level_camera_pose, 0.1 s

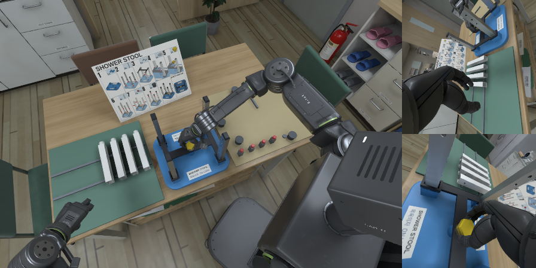R -33 831 384, 18 98 -3, -98 18 13, 33, tips 14 16 104, 20 61 105, 5 63 105, -8 34 50, -18 33 45. L -358 691 76, -33 94 12, -38 -1 -92, 35, tips 13 -16 105, 20 -63 106, 5 -63 106, -8 -34 56, -18 -33 50. Base. Camera 1683, 2 88 47, 100 -2 0
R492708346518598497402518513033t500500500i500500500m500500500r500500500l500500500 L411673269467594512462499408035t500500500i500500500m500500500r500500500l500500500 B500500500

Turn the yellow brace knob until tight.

R492708347512598488430517570018t501518496i498492499m500491498r500501499l500500499 Ll500500499
